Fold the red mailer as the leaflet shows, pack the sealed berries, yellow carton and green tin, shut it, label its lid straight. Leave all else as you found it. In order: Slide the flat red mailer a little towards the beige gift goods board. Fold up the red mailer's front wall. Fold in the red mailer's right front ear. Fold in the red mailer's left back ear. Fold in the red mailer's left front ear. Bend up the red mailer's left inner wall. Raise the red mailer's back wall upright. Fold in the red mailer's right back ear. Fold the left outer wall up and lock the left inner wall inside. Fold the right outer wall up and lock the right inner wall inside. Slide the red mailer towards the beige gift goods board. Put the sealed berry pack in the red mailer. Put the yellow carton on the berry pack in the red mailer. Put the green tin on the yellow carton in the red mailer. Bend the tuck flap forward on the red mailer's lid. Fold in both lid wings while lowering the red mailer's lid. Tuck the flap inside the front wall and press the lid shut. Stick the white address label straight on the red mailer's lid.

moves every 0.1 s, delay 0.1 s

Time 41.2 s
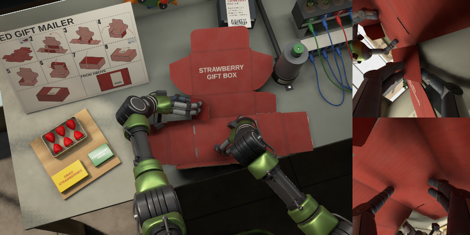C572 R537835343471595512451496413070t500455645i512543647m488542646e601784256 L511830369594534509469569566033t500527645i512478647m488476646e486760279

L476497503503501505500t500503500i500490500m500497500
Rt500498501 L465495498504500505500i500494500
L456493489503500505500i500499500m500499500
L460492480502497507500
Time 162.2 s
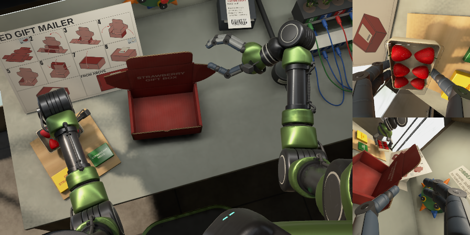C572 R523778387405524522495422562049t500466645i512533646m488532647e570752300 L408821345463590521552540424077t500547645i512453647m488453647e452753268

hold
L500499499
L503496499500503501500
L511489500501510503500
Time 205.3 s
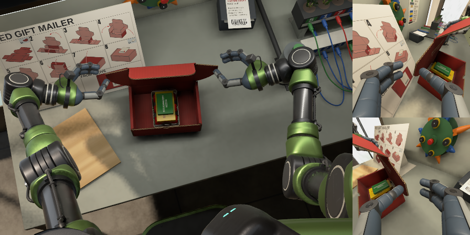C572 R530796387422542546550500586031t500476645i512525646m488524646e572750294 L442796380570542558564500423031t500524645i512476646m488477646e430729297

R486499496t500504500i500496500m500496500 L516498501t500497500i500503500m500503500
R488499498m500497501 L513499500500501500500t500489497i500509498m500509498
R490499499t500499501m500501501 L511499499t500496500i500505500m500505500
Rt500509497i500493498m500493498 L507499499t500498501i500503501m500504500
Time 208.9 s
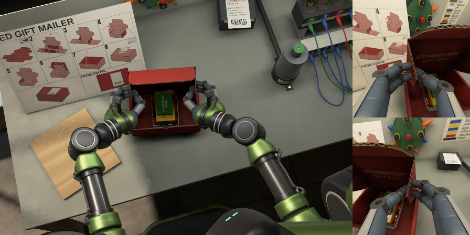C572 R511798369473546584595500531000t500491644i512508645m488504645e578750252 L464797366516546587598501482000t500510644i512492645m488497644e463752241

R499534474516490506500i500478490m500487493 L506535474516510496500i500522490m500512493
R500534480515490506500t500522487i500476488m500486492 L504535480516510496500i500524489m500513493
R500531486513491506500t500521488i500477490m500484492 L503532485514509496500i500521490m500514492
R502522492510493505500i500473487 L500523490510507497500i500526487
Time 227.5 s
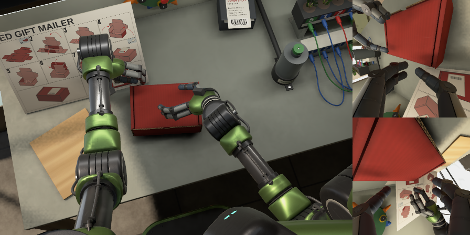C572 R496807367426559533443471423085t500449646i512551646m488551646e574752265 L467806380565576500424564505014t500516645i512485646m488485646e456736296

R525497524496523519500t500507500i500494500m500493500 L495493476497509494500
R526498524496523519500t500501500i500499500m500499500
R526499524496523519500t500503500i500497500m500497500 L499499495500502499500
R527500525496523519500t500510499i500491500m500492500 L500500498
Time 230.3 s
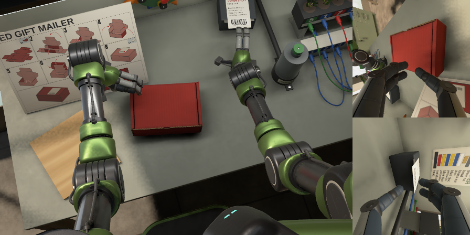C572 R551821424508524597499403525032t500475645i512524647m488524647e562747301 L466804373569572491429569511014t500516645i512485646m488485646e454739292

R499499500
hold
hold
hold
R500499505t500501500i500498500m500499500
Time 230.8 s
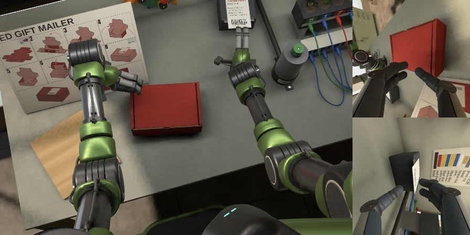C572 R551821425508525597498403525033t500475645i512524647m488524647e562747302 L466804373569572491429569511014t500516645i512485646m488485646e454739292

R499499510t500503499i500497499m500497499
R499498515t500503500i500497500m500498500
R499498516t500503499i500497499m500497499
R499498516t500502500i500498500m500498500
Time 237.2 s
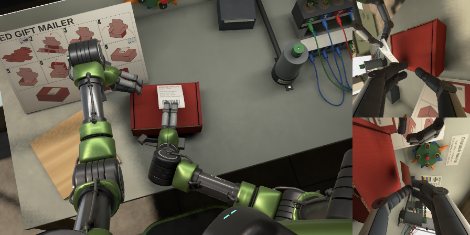C572 R493801356508524597499403524000t500493644i512507647m488505647e566752273 L466804373569572491429569511014t500516645i512485646m488485646e454739292

R503516497497500499500 L540501502500499500500
R503515497493500499500i500490495 L544501503
R502511497489500499500 L544502503
R501508498485500499500 L543503503500499500500
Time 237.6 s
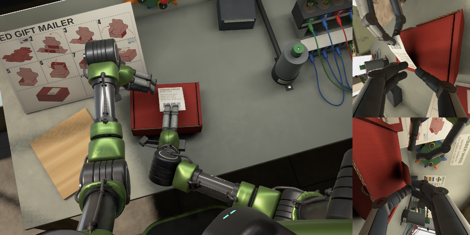C572 R494806356508530595498405530000t500493644i512506646m488505647e566752273 L480805374569572491429569510014t500516645i512485646m488485646e459739292

R500506498483500499500 L542507502
R500505498483500500500 L539511502
R500503498488499500500 L528516500
R500501499493500500500 L515518500
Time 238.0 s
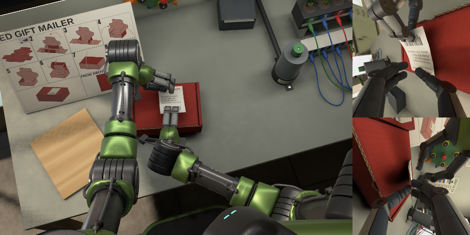C572 R494809355508545589498411545000t500493644i512506646m488505647e564752274 L491807375569572492429569509014t500516645i512485646m488485646e463739293

L505519499
L501519499
L500519499
L500519499
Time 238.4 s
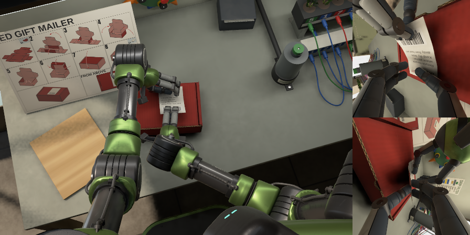C572 R494809355508549587498413549000t500493644i512506646m488505647e564752275 L493814375569572491429570509014t500516645i512485646m488485646e464738295

L500514499
Rt500507497i500493496m500490495
Lt500510504
Lt500513505
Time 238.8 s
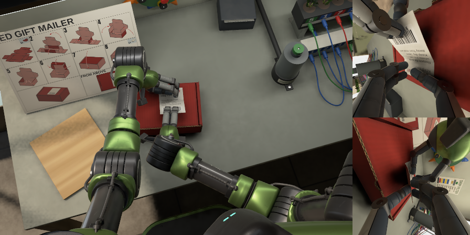C572 R494809355508548587498413549000t500493645i512505646m488506647e564752275 L493817375569572492429569510004t500506641i512485646m488485646e464736297

Lt500516506
Lt500518507
Rt500504499i500497499m500495498 Lt500520507
Rt500501500i500500501m500500501 Lt500522507
Rt500498500i500502500m500502500 Lt500523507
Rt500497500i500503500m500503500 Lt500525507
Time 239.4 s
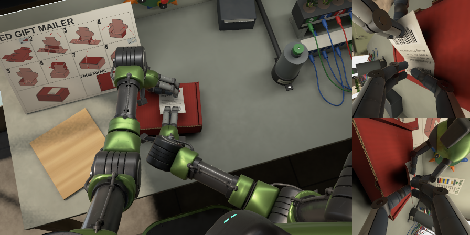C572 R494809355508548587498413549000t500492645i512506646m488507648e564752275 L493816375569572492429569510006t500508642i512485646m488485646e464736297

Rt500496499i500504499m500504499 Lt500526508
Rt500492500i500508500m500509499 Lt500528508
Rt500491500 Lt500529507
Rt500492500i500505501 Lt500530507
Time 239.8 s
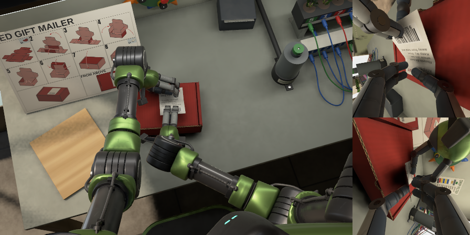C572 R494809355508548587498413549006t500487645i512510645m488510647e564752275 L493816375569572492429569510007t500509643i512485646m488485646e464736297

Rt500494500i500503501 Lt500531507
Lt500533507
R501500500 Lt500534506
R501500499t500501501 Lt500535506
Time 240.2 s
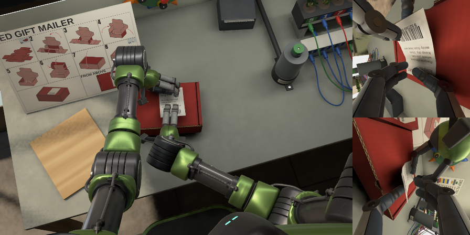C572 R494809355508548587498413549020t500479645i512515646m488516646e564752275 L493816375569572492429569510008t500510644i512485646m488485646e464736297

R501500498
R501500498t500502501 Lt500536505
R501500498t500503500 Lt500537505
R501499498 Lt500538505
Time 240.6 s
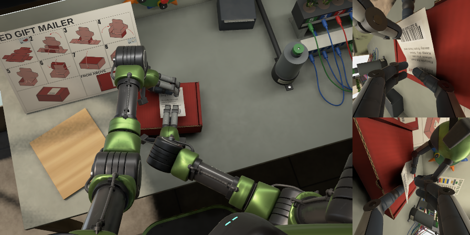C572 R494809354508548587498413549020t500479646i512515647m488516646e564752275 L493815375569572492429569510009t500511644i512485646m488485646e464736297

R501499497t500504499
R501499496
R500499496
R500499495t500504498
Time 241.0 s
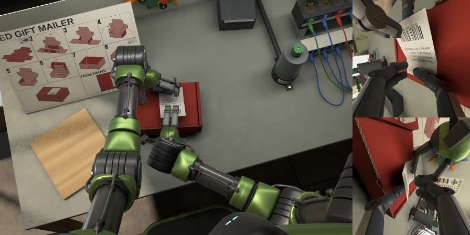C572 R494809354508548587498413548019t500480647i512515647m488516646e564752274 L493815375569572492429569510010t500512644i512485646m488485646e464736297

R500499495
R500498495t500505498
R500498494
R500498494
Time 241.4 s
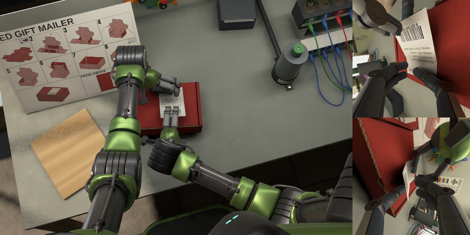C572 R494809353508548587498412548018t500480646i512515647m488516646e565752274 L493815375569572492429569510010t500512644i512485646m488485646e464736297

R500498494t500505497
R500498494
R500498493t500506497
R500498493
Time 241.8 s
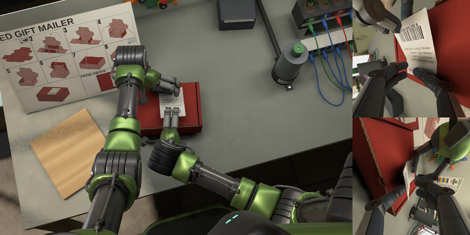C572 R494809352508548587498412548018t500481646i512515647m488516646e565752274 L493815375569572492429569510010t500512644i512485646m488485646e464736296

R500498494t500501500
R500500498t500498501
R500501499
R500501499t500498501
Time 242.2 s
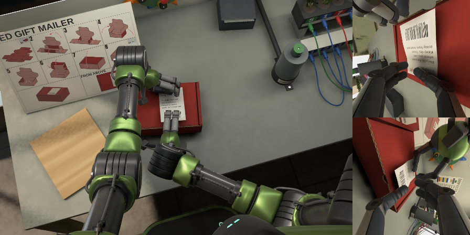C572 R494808350508548587498413548014t500485644i512515647m488516646e566752273 L494815375569572492429569510011t500513644i512485646m488485646e464736297

R500500499
hold
hold
hold
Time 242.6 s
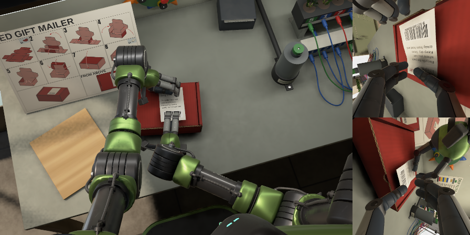C572 R494808349508548587498413549016t500483645i512515647m488516646e566752273 L494815375569572492429569510011t500513644i512485646m488485646e464736297

hold
hold
R499501502
R499502503
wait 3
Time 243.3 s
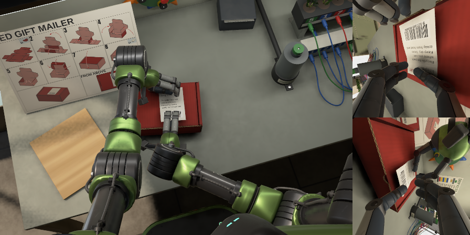C572 R494808350508548587498413549016t500483645i512515647m488516646e566752273 L494815375569572492429569510011t500513644i512485646m488485646e464736297

hold
R502497490i500501500 L503504497
R505493479t500497500i500503500m500503500 L506496496
R511489471i500503500 L509489496
R517487470t500496500i500504500m500504500 L509486494
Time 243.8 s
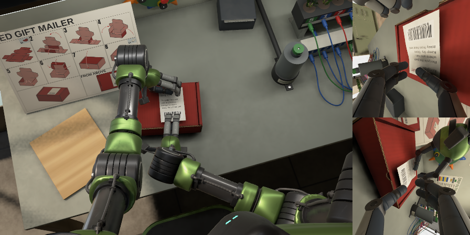C572 R495807346508548587498413549018t500482645i512517647m488517646e567752273 L495813375569572492429569510018t500520646i512485646m488485646e464737296

R525485471t500495500i500506500m500505500 L505489481t500525502
R530485475 L499494469t500517501
R524488482i500503500 L495500465t500508500
R514493490 L494506472t500501500
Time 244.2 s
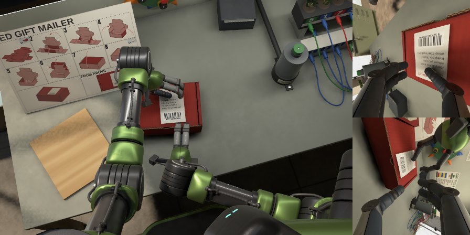C572 R504802336508549587498413549029t500476645i512523647m488522646e580752268 L496809369569572492428569510036t500538649i512485646m488485646e465742286

L494518483t500496500
L495529492t500492500
L496528496t500492499
L500518496t500497500
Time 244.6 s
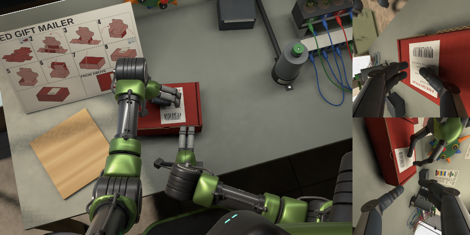C572 R505801335508548587498413549030t500476645i512523647m488523646e581751268 L493813365569572493428569510019t500521646i512485646m488485646e464743284

L505499496t500505502
L508483494t500509504
L508480487
L506484479
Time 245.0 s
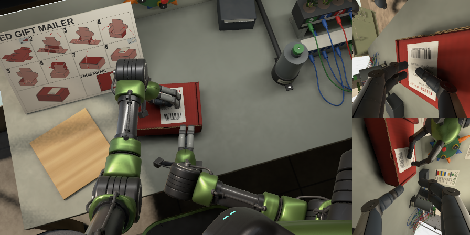C572 R505801336508549587498413549030t500476645i512523647m488523646e581751268 L495812364569572492428569510019t500521647i512485646m488485646e464744282

L503493472t500497499
L501501471t500495498
L499515479t500495498
L497526489
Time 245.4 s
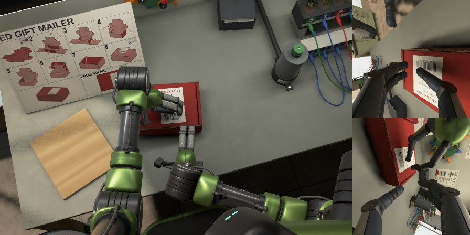C572 R505801336508548587498413549030t500476645i512523647m488523646e581751268 L495811357569572492429569510016t500518646i512485646m488485646e464747275

L497525496
hold
hold
Lt500508503
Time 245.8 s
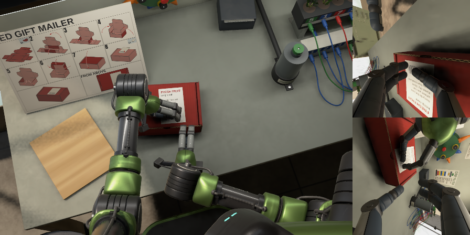C572 R505801336508548587498413549030t500476645i512523647m488523646e581751268 L494817355569572492429570510007t500509642i512485646m488485646e464747274

Lt500511504
Lt500512505
Lt500514505
Lt500516505
Lt500517506
Lt500518506
R501499498 Lt500520506
Lt500521506
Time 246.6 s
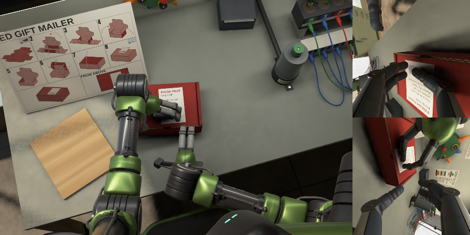C572 R505801335508548587498413549030t500476645i512523647m488523646e581751268 L494816355569572492429569510008t500510643i512485646m488485646e464747274

Lt500522506
R501500499 Lt500523506
Lt500524506
Lt500525506
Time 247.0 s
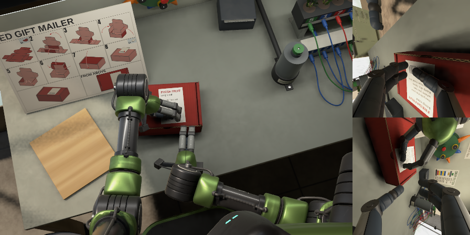C572 R505801335508548587498413549030t500476645i512523647m488523646e581751268 L494816355569572492429569510009t500511644i512485646m488485646e464747274

Lt500526506
L502500499t500527506
L504485498t500528506
L504473498t500529505i500499500m500499500
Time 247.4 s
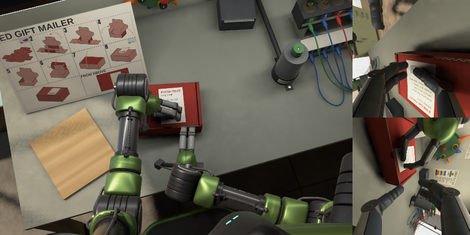C572 R505801335508548587498413549030t500476645i512523647m488523646e581751268 L495815355569572492429569510012t500514645i512485646m488485646e464747274

L500465497
L494464495t500517500i500496500m500496500
L488464493t500494498m500497500
L481467491t500487497i500493500m500494500
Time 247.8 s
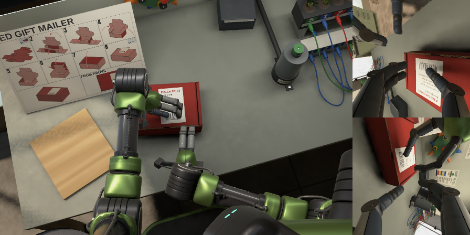C572 R505801335508549587498413549030t500476645i512523647m488523646e581751268 L494805355569572492429569509041t500541649i512483646m488483646e464748272

L475470490t500485497m500495500
L467475489t500496497i500491500m500491500
L460480487t500500499
L462486487
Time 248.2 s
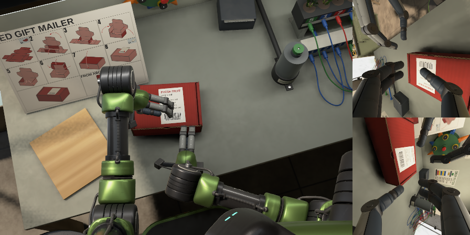C572 R505801335508548587498413549030t500476645i512523647m488523646e582751268 L486796352569572492429569509035t500527646i512475646m488476647e462749269

L474492491t500501500
L488496495
hold
L500499499
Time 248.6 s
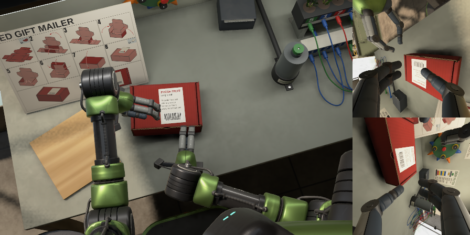C572 R505801335508548587498413549030t500476645i512523647m488523646e582751268 L477793349569572492429570509040t500529646i512472646m488472647e460749267

hold
hold
hold
hold
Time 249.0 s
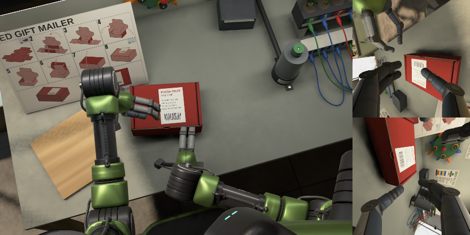C572 R505801335508548587498413549030t500476645i512523647m488523646e582751268 L477793349569572492429569509040t500529646i512472646m488472647e460749267

hold
hold
hold
hold
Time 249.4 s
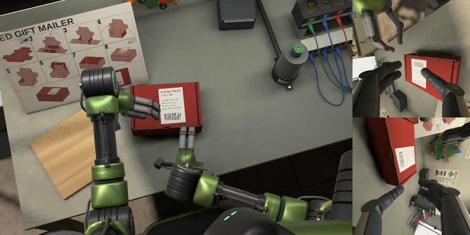C572 R505801335508548587498413549030t500476645i512523647m488523646e582751268 L477793349569572492429569509040t500529646i512472646m488472647e460749267

hold
hold
hold
hold
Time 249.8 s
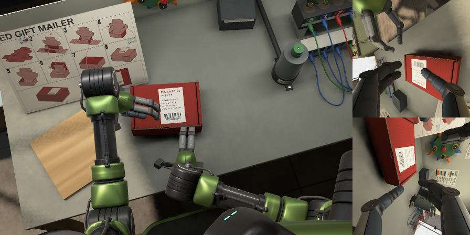C572 R505801335508548587498413549030t500476645i512523647m488523646e582751268 L477793349569572492429569509040t500529646i512472646m488472647e460749267

done
